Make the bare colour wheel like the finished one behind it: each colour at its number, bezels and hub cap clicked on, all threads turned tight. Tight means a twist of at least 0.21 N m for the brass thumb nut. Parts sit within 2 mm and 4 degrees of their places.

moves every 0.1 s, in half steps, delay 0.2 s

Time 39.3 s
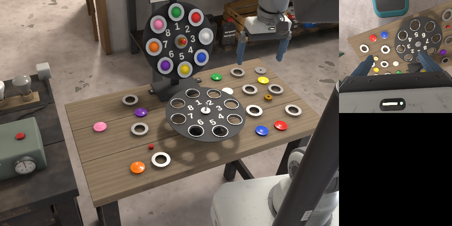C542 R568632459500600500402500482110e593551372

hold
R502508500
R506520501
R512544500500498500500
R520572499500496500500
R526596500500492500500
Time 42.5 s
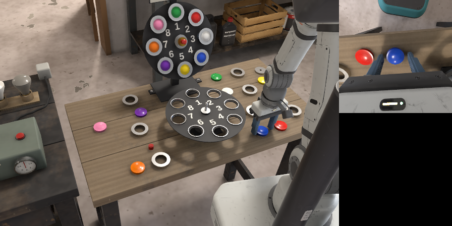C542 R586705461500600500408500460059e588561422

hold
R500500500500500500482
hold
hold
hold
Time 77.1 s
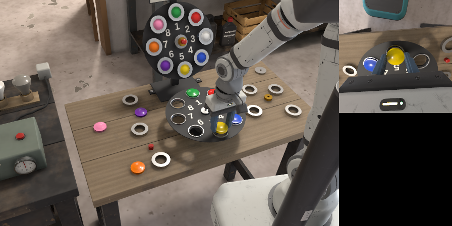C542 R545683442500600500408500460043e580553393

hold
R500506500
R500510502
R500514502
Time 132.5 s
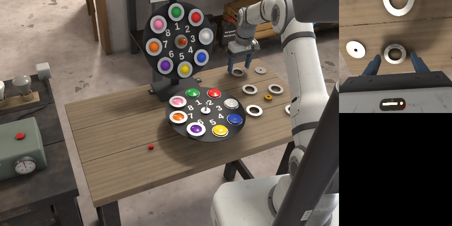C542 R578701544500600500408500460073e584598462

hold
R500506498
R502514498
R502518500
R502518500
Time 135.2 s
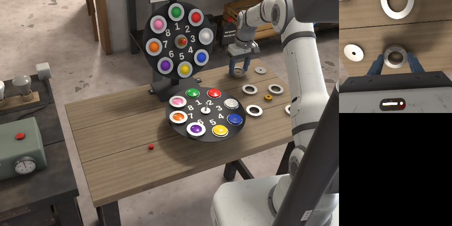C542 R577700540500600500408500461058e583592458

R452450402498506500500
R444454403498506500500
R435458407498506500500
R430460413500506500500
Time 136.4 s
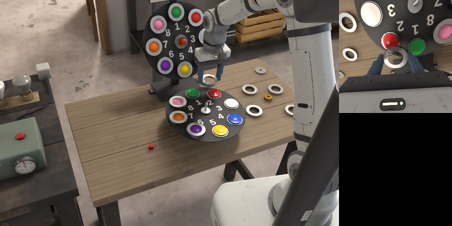C542 R536677492501600500404501472058e568565423

R469524489
R484520496
R496512499
hold
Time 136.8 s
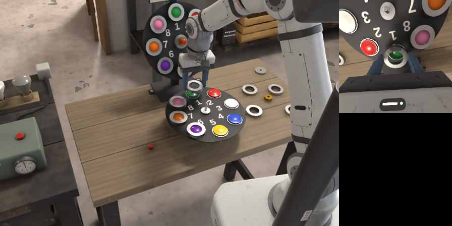C542 R526681488500600500404500472058e564566423

hold
R502508500500502500500
R502516500
R502520500
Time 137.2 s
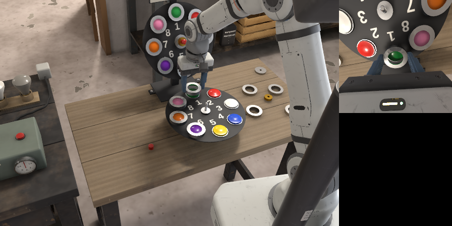C542 R526682488500600500404500473058e564567424

R502518500
R502512500
R500508500
hold
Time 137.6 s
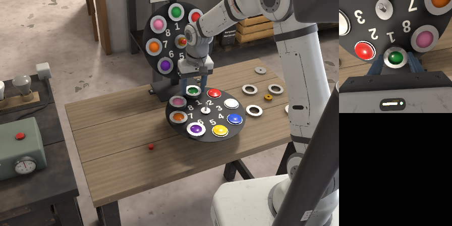C542 R526686488500600500404500473058e563568426

hold
hold
R500498500500500500510
R500498500500500500508
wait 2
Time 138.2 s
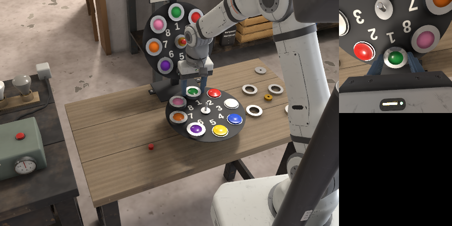C542 R526686488500600500404500473058e563568426

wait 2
R500496500
R500486500
R500484500
hold
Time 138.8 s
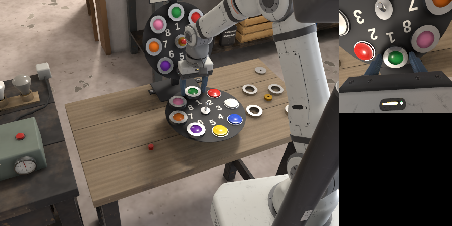C542 R526686488500600500404500473066e563568425

R500498500
R500500500500500500479
hold
hold
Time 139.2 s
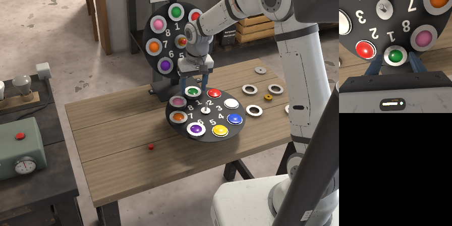C542 R526684488500600500404500473066e563567425

hold
hold
hold
hold
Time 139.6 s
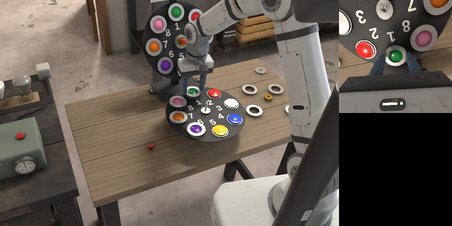C542 R526684488500600500404500473045e563567425

R500506500
R500514500
R500520500
R500524500
R500530500
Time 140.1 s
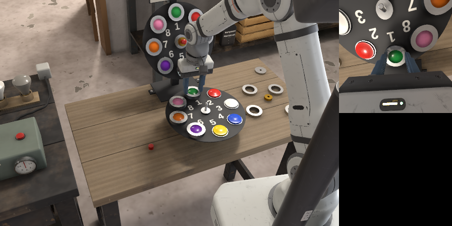C542 R526684488500600500404500473045e563568425

R500534500
hold
R502534498
hold
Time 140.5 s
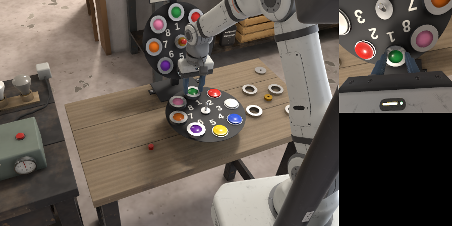C542 R526685488500600501404500473045e563568426

hold
R502516498
R502500500
R508488501
R517480507
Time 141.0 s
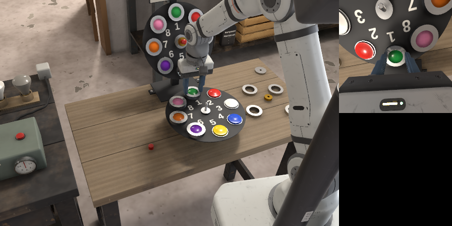C542 R526685488500600500404500473045e563568425

R540476518500498500500
R564480530
R587490539500496500500
R598498545500494500529
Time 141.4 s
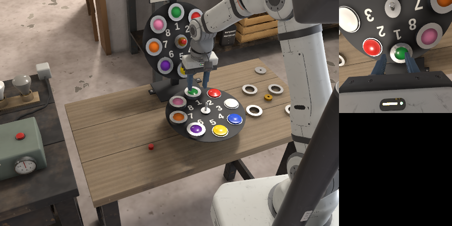C542 R534681492500600500404500472045e567566425

R604506548500494500500
R604510550500492500500
R604514548500492498500
R602520547500492498500
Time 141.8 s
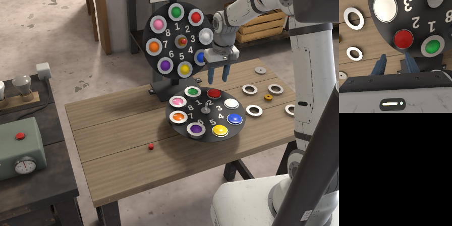C542 R554681501499600499405499468054e575567429

R602530545500492498500
R598536545502494500500
R585546539502494500500
R570554533
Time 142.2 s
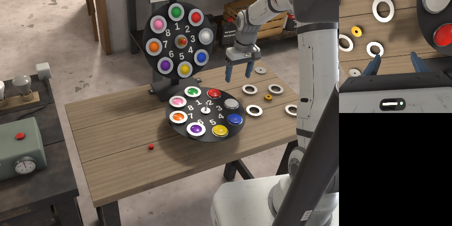C542 R574687510500600500407499463074e583571437

R547556523500496498500
R529552512
R513538506
R506524503
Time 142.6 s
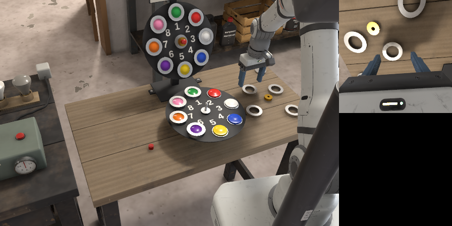C542 R585698515500600500408500460074e588577445

R502510502
hold
R498500498
hold
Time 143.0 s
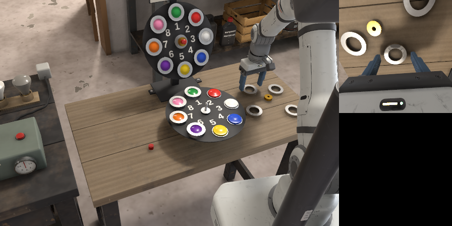C542 R586701516500600500408500461074e588579447

hold
R500500500
hold
R502506500
R502514502
R502518502
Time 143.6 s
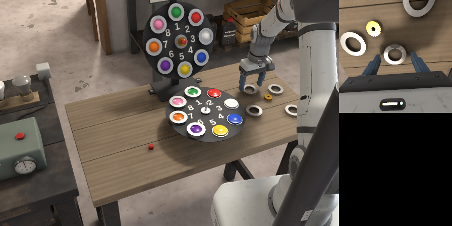C542 R586701516500600500408500461074e588579447

R500516500
R500510500
R500508500
hold
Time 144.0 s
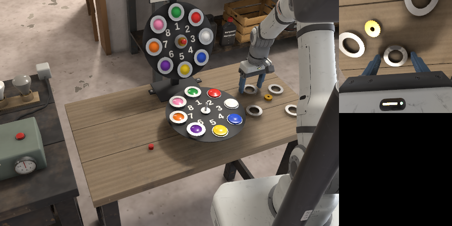C542 R586704516500600500408500461074e588581449

hold
R500498498500500500480
hold
hold
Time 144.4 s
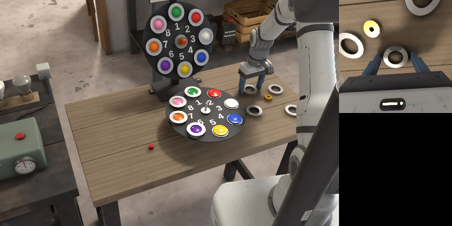C542 R586705516500600500408500461074e588581449

R500500500
hold
hold
hold
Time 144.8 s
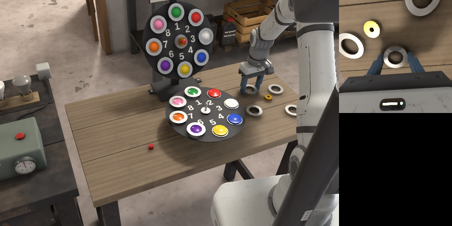C542 R586705516500600500408500461058e588581449

R500500500500500500494
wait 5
R498490498
R495476495
R480456487500498500500
R463442476
R443436461500494500500
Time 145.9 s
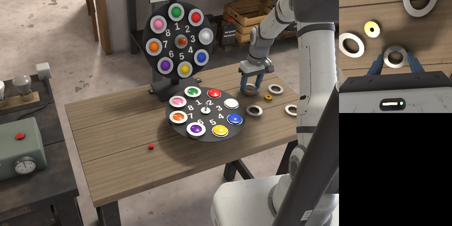C542 R584701515500600500408500460058e587578446

R432436452500492500500
R423442446500492500500
R419446444500492500500
R415452443500490502500
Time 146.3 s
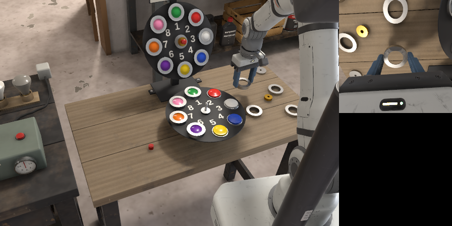C542 R572688506500600500410501456058e582569435

R417456443498490502500
R421466446498492502500
R428476451500494500500
R441496459500496500500
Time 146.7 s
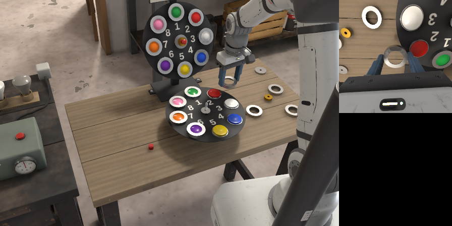C542 R555679495500600500413500451058e577564424

R456510469
R474520484
R489518492
hold
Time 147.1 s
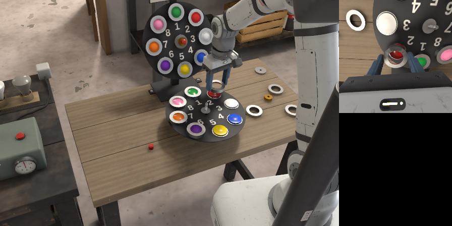C542 R546680488500600500414500449058e573563421

R500502500500498500500
hold
hold
hold
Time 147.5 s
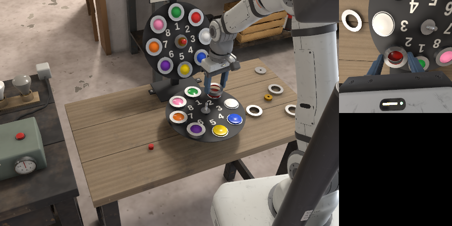C542 R545682488500600500414500448058e572563422

R502508502
R502516502
R502520502
R500516500
R500512498
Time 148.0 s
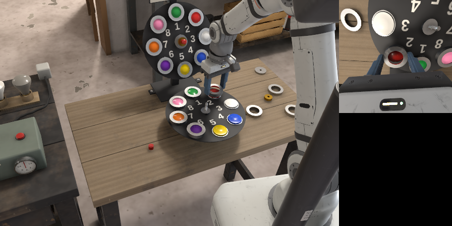C542 R545684489500600500414500448058e572564423

R500508500
hold
hold
hold
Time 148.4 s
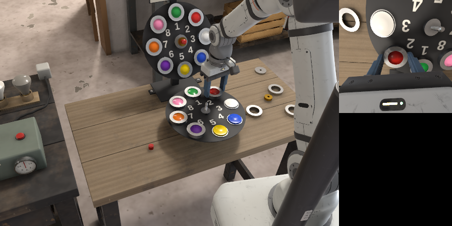C542 R545686489500600500414500448058e572565424

R500498500500500500510
R500498500500500500508
hold
hold
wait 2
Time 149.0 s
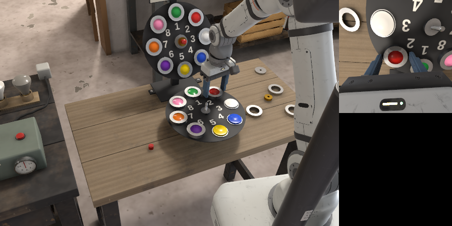C542 R545686489500600500414500448066e572565424

R500496498
R500488498
R500484500
hold
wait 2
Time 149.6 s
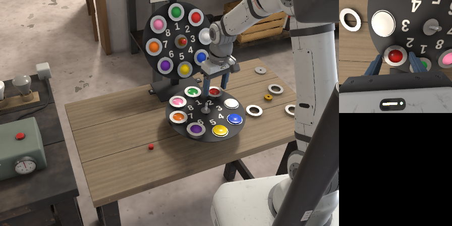C542 R545684489500600500414500448066e572564423

R500500498500500500479
hold
hold
hold
hold
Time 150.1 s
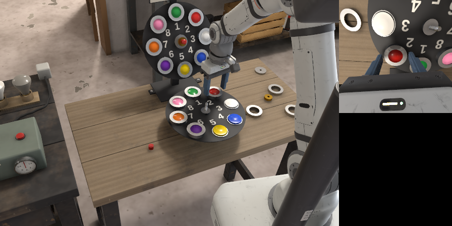C542 R545684488500600500414500448054e572564423

hold
R500502500
R500510500
R500516500
R500520500
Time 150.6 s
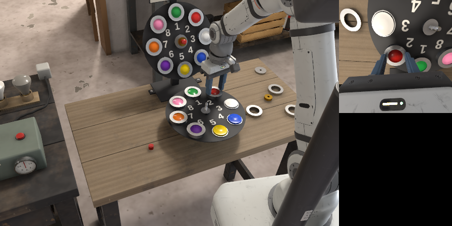C542 R545684488500600500414500448045e572564423

R500526500
R500530500
R500532500
hold
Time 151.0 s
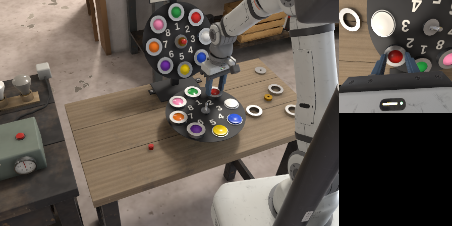C542 R545685488500600500414500448045e572564424

hold
R500514500
R502498502
R506486503
R515478506
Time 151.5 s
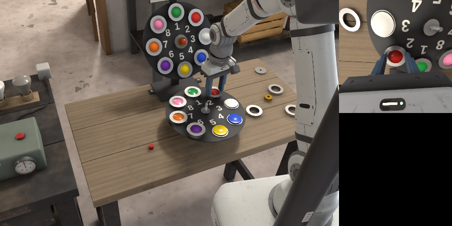C542 R545685488500600500414500448045e572564424

R540478516500502500500
R568486530
R593500540500504500500
R603512542500506500528
